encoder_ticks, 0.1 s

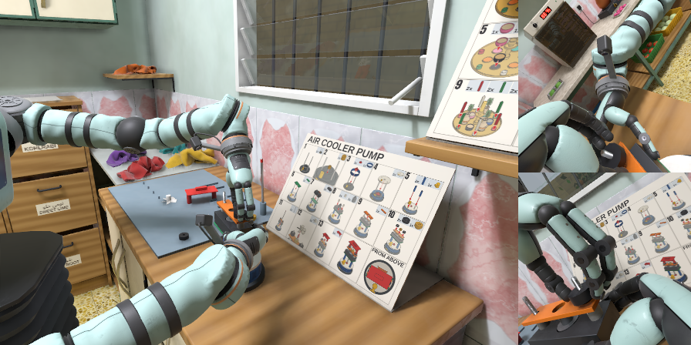R joints 44 42 -30 81 127 -46 29, 583 -97 131, -19 95 -26, 98 20 0, 40, tips 12 15 104, 17 67 105, 3 67 106. L joints 89 9 -37 45 105 -92 -10, 584 -103 179, 0 1 -100, -14 99 1, 32, tips 13 -17 104, 18 -61 105, 3 -61 105. Torso joints 248. Base. Camera 493 -707 464, 20 93 -32, 98 -21 -1
2553,2522,1710,2971,3490,1519,2382,40,12,15,104,17,67,105,3,67,106,3058,2148,1626,2556,3243,998,1932,32,13,-17,104,18,-61,105,3,-61,105,248,0,0,2048

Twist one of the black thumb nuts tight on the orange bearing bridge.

2552,2522,1710,2972,3489,1521,2382,25,16,52,90,17,40,98,4,52,101,3026,2198,1562,2713,3118,1071,2212,32,13,-17,104,18,-62,105,3,-61,105,248,0,0,2048
